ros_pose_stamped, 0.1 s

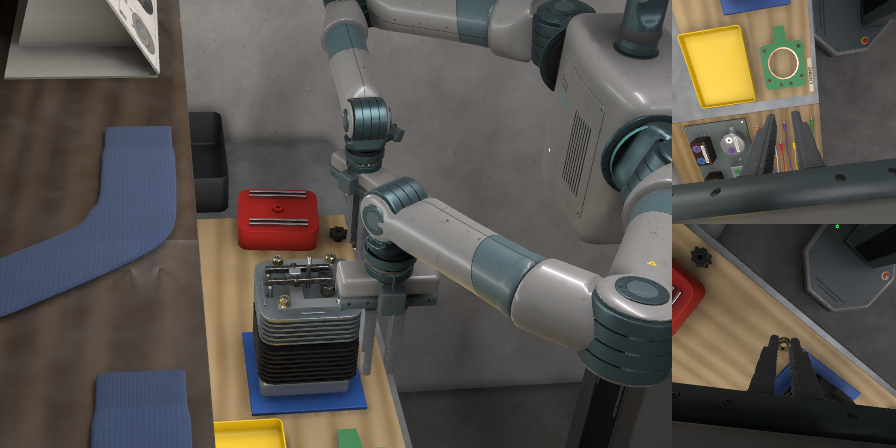R 420 -181 168, -2 -1 -100, -50 87 0, 16. L 496 337 340, 0 0 -100, -100 0 0, 22. Base. Camera 796 1455 1394, -16 -80 -58, -99 15 6
right_pose: {position: {x: 0.4202, y: -0.1811, z: 0.1680}, orientation: {x: 0.259, y: -0.966, z: 0.001, w: 0.010}}
right_gripper: {position: 0.0161}
left_pose: {position: {x: 0.4956, y: 0.3366, z: 0.3404}, orientation: {x: -0.706, y: 0.709, z: 0.000, w: 0.002}}
left_gripper: {position: 0.0218}
base: {forward: 0.0000, left: 0.0000, turn_left: 0.000}

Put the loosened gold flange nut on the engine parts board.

right_pose: {position: {x: 0.4137, y: -0.1996, z: 0.0899}, orientation: {x: 0.226, y: -0.974, z: 0.002, w: 0.006}}
right_gripper: {position: 0.0001}
left_pose: {position: {x: 0.4955, y: 0.3366, z: 0.3402}, orientation: {x: -0.706, y: 0.709, z: 0.000, w: 0.002}}
base: {forward: 0.0000, left: -0.0001, turn_left: 0.000}
